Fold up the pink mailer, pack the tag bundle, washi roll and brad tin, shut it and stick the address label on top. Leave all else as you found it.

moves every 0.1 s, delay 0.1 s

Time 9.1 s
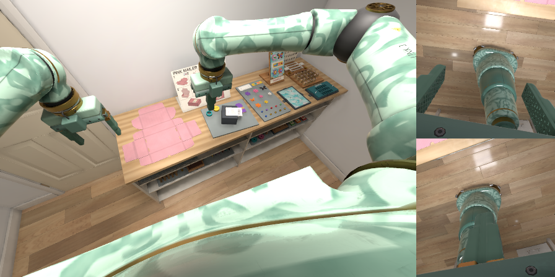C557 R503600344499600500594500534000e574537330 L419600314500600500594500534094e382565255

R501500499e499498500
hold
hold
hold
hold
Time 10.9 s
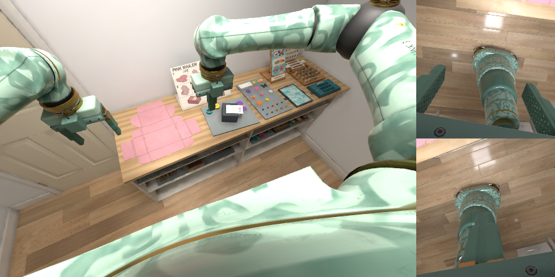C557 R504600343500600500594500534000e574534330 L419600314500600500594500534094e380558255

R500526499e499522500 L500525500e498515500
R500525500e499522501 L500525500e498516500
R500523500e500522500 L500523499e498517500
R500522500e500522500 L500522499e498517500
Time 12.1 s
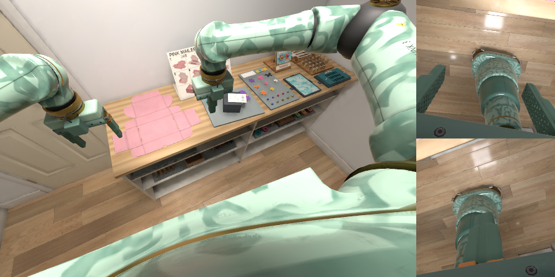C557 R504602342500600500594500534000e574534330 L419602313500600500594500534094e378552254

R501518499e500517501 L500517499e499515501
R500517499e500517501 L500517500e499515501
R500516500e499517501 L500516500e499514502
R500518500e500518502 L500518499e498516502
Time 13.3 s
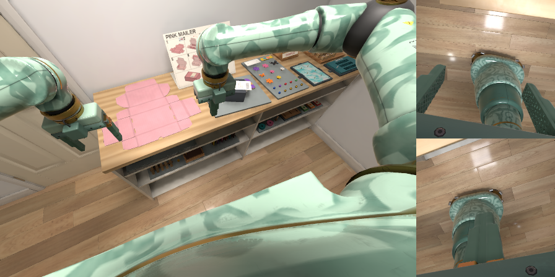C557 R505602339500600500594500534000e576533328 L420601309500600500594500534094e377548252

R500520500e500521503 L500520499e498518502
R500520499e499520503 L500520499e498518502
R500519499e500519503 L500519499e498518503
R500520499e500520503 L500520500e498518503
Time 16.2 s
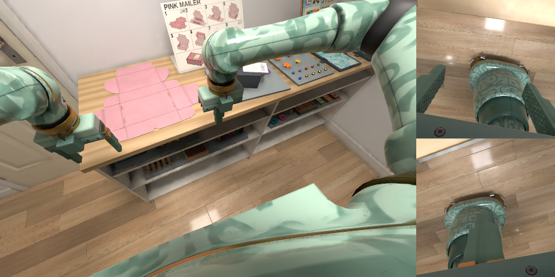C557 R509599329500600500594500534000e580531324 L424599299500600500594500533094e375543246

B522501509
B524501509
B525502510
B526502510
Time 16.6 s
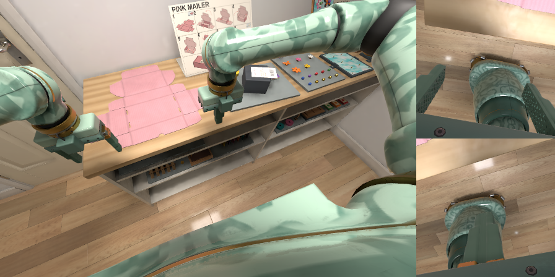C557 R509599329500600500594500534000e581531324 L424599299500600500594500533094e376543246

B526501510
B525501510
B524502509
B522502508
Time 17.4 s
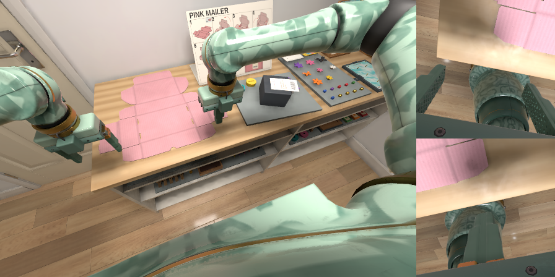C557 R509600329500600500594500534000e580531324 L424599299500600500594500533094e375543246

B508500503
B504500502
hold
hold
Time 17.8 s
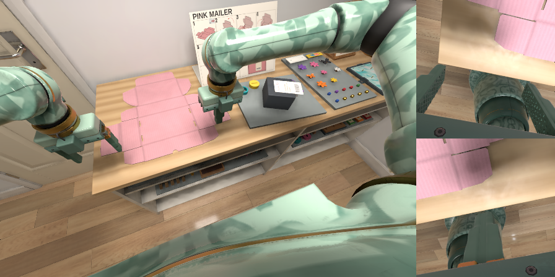C557 R509600329500600500594500534000e580531325 L424599299500600500594500533094e375543247

hold
hold
L488508516503500501500
R500501503 L477516531506500502500
R497509522503500501500 L472520538508500503500
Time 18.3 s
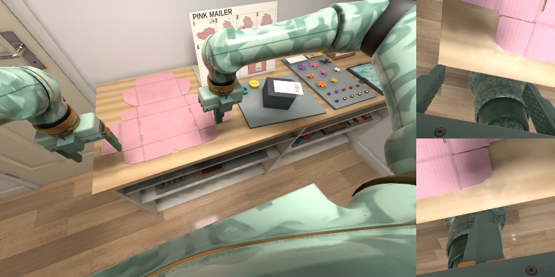C557 R509599329500600500594500534000e580531325 L422601302500600501594500533094e375544247

R495517542507500503500 L471519539508500503500
R494521552509500503500 L471519539508500503500
R494522554509500503500 L472519539509500503500
R494522554509500504500 L471520538509500503500
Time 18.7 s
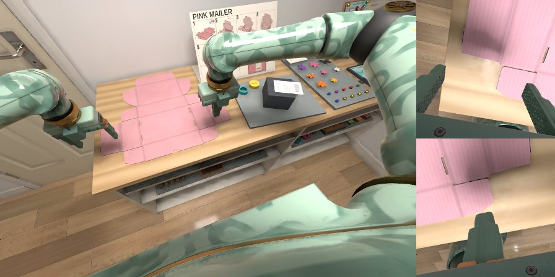C557 R507606343497600507594500534000e578536326 L410609318496599511594500533094e377550249

R494521554510500504500 L471519539509500503500
R494521554510500504500 L471519539509500503500
R494521554510500504500 L472518539509500503500
R494521554510500503500 L471519538508500503500
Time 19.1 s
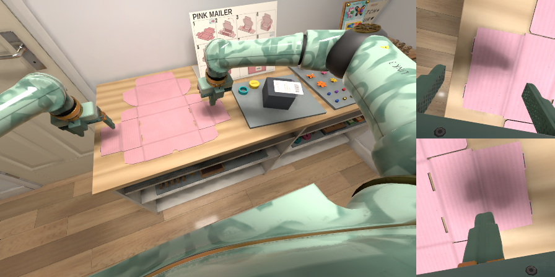C557 R504615366493598519594500534000e573545327 L398617334492597522594500533094e382557253

R494520553510501503500 L472518537508500503500
R495521548509501503500 L476519532508500503500
R496521541508500503500 L482518525507500503500
R497520525506500502500 L490518513
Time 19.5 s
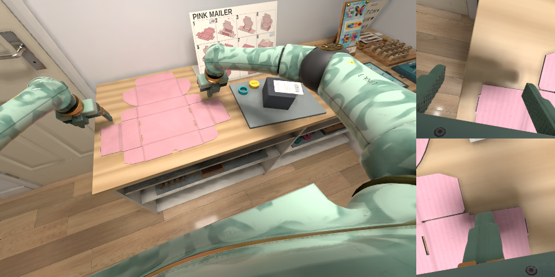C557 R502624388490595531594500533000e562553327 L387625349489594532594500533094e390562261

R499518508 L497516503
R503511492e508502499 L502510491
R507503481e522496501 L506505481
R510501475e527495500 L509505474
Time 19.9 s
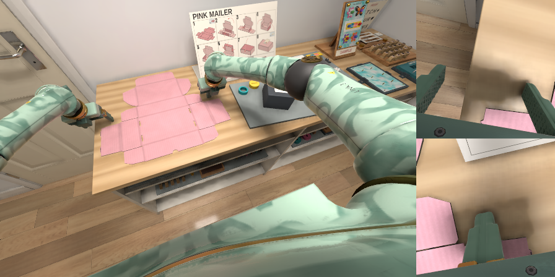C557 R502632393488593535594500533000e558558326 L384631352488593536594499534094e392565262

R510501474 L510504472
R509502474 L511504471
R509502474 L510504471
R509502474 L509504473
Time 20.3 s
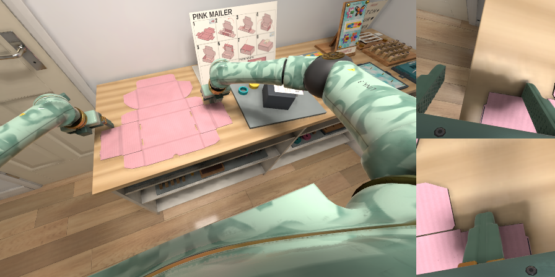C557 R505631384487592537594500533000e569556325 L387631343487592537594499535094e384566252

R510502474 L509504473497502500500e489497484
R510502475 L510504473e489496485
R509500476 L509502474
R506493484 L506495482
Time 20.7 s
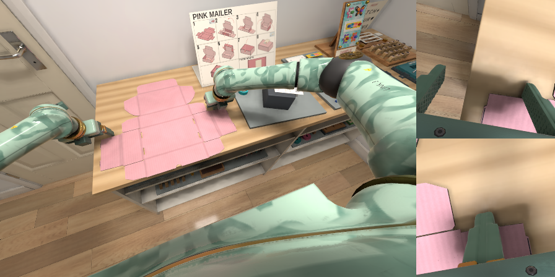C557 R509631374488592537594500533000e577555324 L391631333488592537594499534094e379565245

R501484493 L504487493
R495482491500499501500 L509483501497501500500
R490486479500499502500 L520487502495500499500
R485492465501499503500e503496499 L534493502493500498500
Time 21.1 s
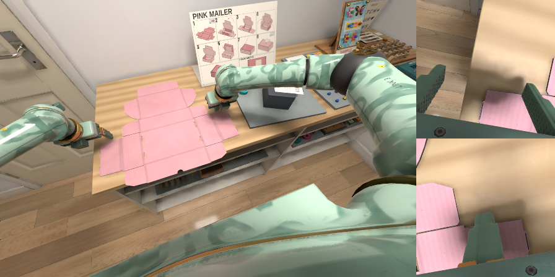C557 R510626368487593536594500533000e581553324 L394627329488593535594500533094e377562243

R482495456502499504500e501499499 L546497502491500498500
R480497451502498505500e498503500 L551499503490500498500
R480498450501498505500 L551499503490500498500
R479497451501498504500 L551499503490500497500
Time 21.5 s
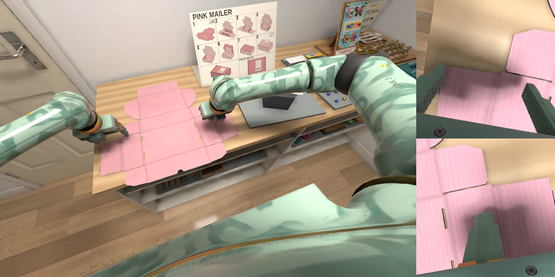C557 R502624351481591538593504535000e581553324 L411626330491597524594501533094e384562254

R479497451501498504500 L551499503490500497500
R479497451502498505500 L551499503490500497500
R479498450502498505500 L550499503491500497500
R479498451502498504500 L543501502492500498500
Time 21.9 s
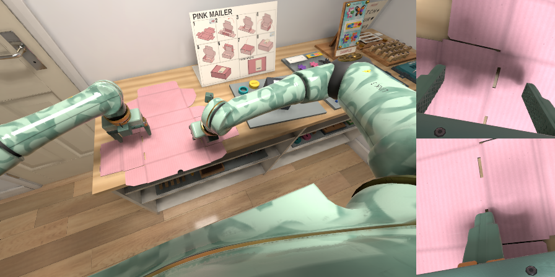C557 R493623330474588539592510538000e576557324 L433625332495599509594502533094e396562267

R481499452501498505500 L534504501493500498500
R487502458501496508500e487516496 L520508500
R495506465500494511500 L509511500
R501510471499492513500 L503513500500500500500
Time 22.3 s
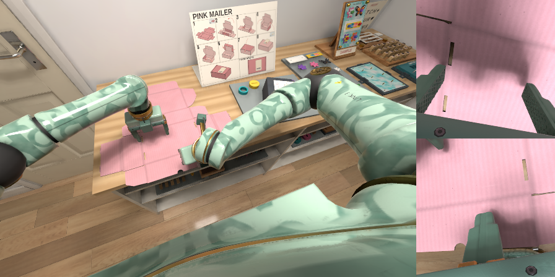C557 R485623311465585540589517542000e567564323 L447627332497600499594503533094e408562275

R506512475499491515500 L501514500
R508512477499490516500 L500509500
R508512478499490515500
R506508486499494509500
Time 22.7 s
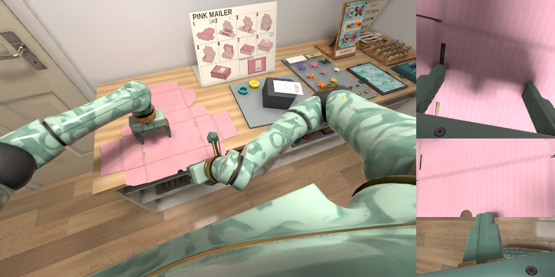C557 R487627300444576534578534552000e578572318 L448631333498600499594502533094e409565275

hold
R500500501500499501500
hold
hold
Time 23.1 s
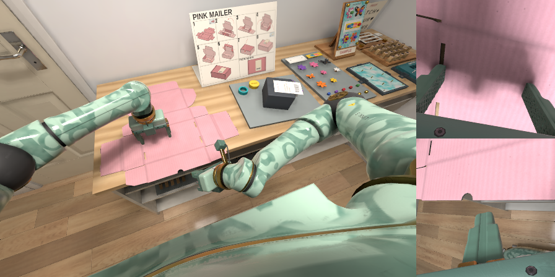C557 R488629296436571530572541556000e584573315 L448631333499600500594501533094e409565275

hold
R500500500
R500507501e497501501
R498518502e495506499 L499505499
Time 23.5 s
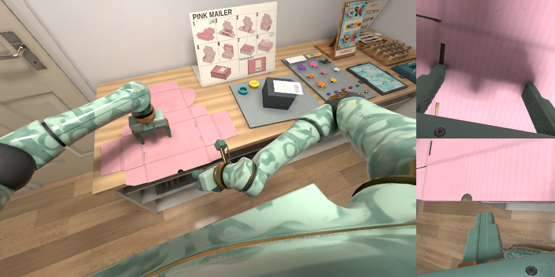C557 R488630296436571530572541556000e584573315 L448631333499600500594501533094e409565275

R496521507500501500500e495506498 L499507499
R495515514e496500501 L500509499
R495504517 L499510499
R495493515
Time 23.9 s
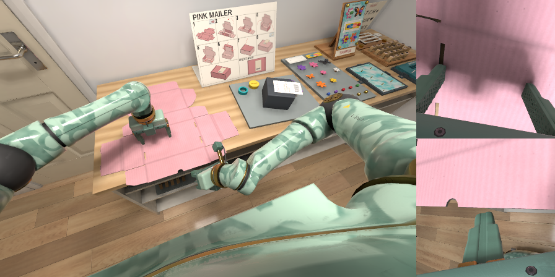C557 R487637301437571531573541555000e582575315 L448632333499600500594501533093e409565275

R497485511
R497479509
R496476510
R495474513e498480510
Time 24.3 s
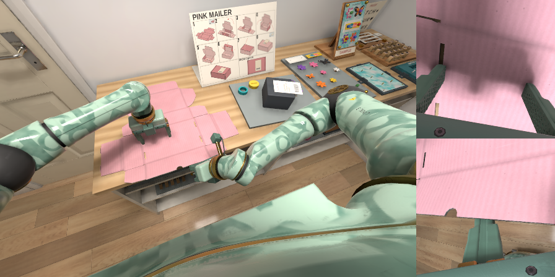C557 R485631304437571530573541555000e582570317 L448632333499600500594500533094e409565275

R494475517499500500500
R492477521497500499500
R491482525495500498500
R490488528493500497500
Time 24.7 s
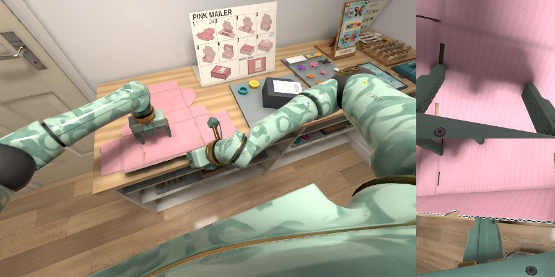C557 R483621310437573528573542554000e582561321 L448632333499600500594500533094e409565275

R489494531490500496500
R489502532488500496500
R491510530487500495500e482475509
R493516524487500495500e478479508
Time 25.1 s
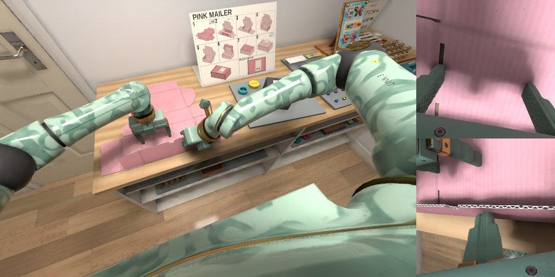C557 R479620322441580515575546547000e578550325 L448632333499600500594500533094e409565275

R495518519488501495500
R497519514490501496500
R498518512494501497500
hold
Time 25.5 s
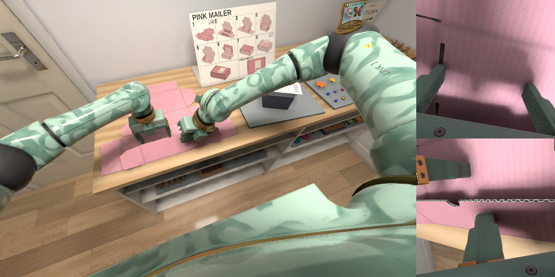C556 R476625328445584501577550540000e569543329 L448632334499600501594501534094e408566276

hold
hold
hold
hold
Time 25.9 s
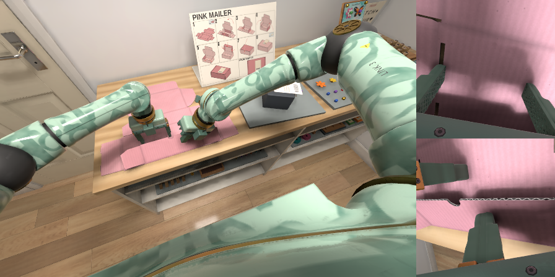C557 R476625328445584500577550539000e568543329 L448632334499600501594500534094e409565275

R500511507500501498500
hold
hold
hold
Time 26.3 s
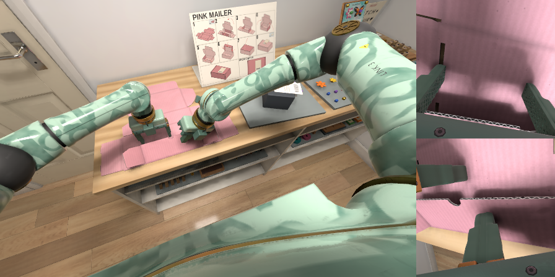C557 R476626328446584500577550538000e568543329 L448632334499600501594500534094e409565275

hold
hold
R502493500503501500500
R505480494506501501500
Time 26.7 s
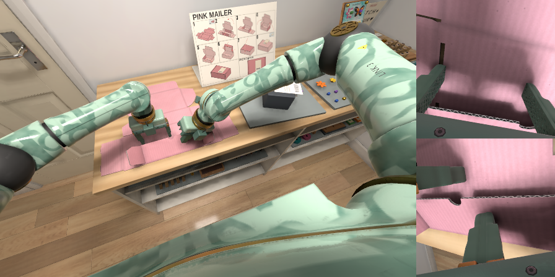C557 R476627328446584500578550538000e568543329 L448632334499600501594500534094e409565275

R506473488508500502500
R506473487508500501500
R508478501505501497500
R512484519502502492500
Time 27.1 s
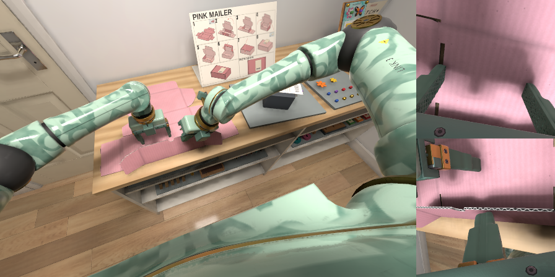C557 R479616323445583509577547543000e574541327 L448632333499600500594500534094e409565275

R517492534500503487500
R520498543499504484500
R520503547499505483500
R518507549500505484500
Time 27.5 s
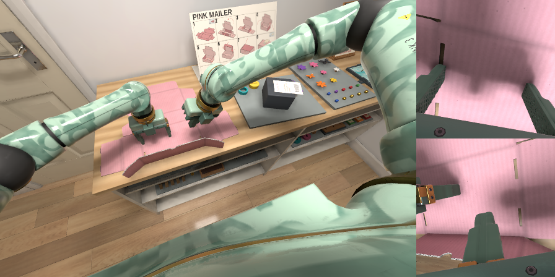C557 R486613338462592512587531539000e572530327 L448632333499600500594500534094e409565275

R515512549502504487500e483498502
R513517550504503490500e482508503
R512520551505503492500e482514503
R512519548505503493500
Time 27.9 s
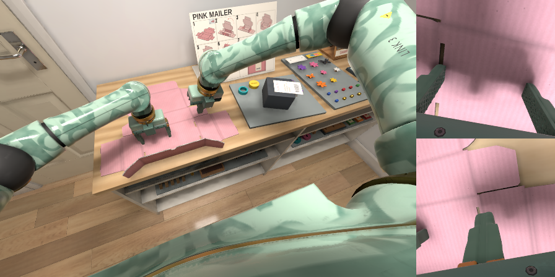C557 R493618359479596516593515535000e565529328 L448631333499600500594500534094e409565275

R507512531503502495500
hold
R500501502
hold
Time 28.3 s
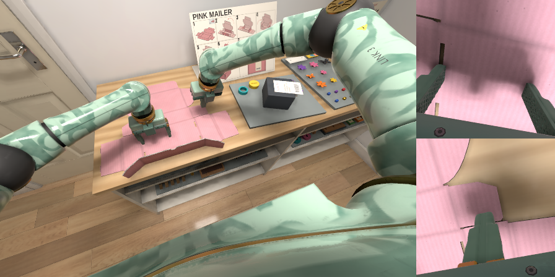C557 R495622369485597520594508533000e560534329 L448632333499600500594500534094e409565275

hold
hold
R500501501
R499502502
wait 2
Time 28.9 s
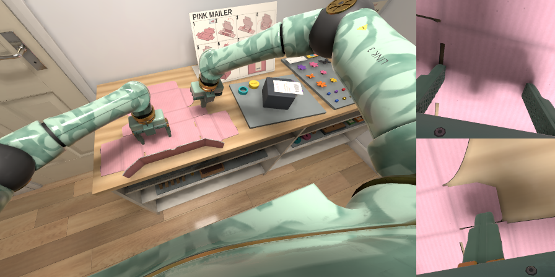C557 R495622369485597520594508533000e560534329 L448632333499600500594500534094e409565275

hold
R500509502500500500540
R501517503500500500540
R501519502500499500540
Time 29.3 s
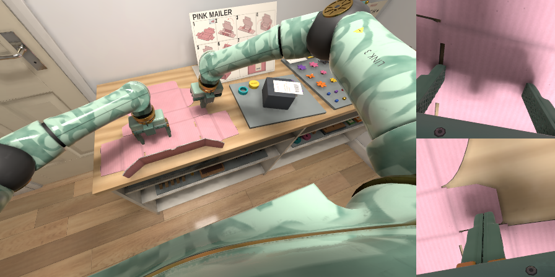C557 R495625370485597520594508533015e559535329 L448632333499600500594500534094e409565275

R500515501500499500515
R500512501
R500510501
R500506501
